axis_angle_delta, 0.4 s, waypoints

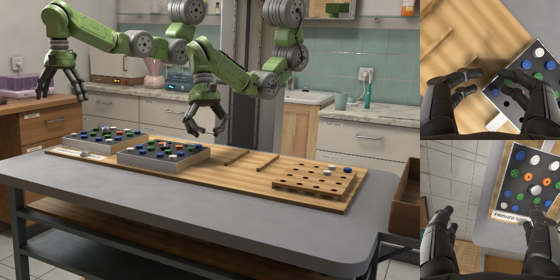R 583 -365 171, 0 0 -100, -26 97 0, 126, tips 18 -74 147, 18 74 147, -18 74 147, -18 -74 147. L 504 131 94, 26 26 -93, 72 -70 0, 21, tips 18 19 131, 18 -18 131, -18 -31 137, -18 28 136. Base. Camera 1613 718 390, -86 -45 -24, -47 88 3

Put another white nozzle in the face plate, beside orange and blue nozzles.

right position: -0.1 0.0 0.0; rotation: 0.21 -0.98 -0.06 0.1
left position: 0.0 14.6 0.2; rotation: 0.95 -0.16 0.28 0.4; gripper: 2.8; thumb: 0.0 0.3 0.0; index: 0.0 -0.4 0.0; middle: 0.0 0.9 -0.6; ring: 0.0 -0.6 -0.5
base: 0.0 0.0 0.0
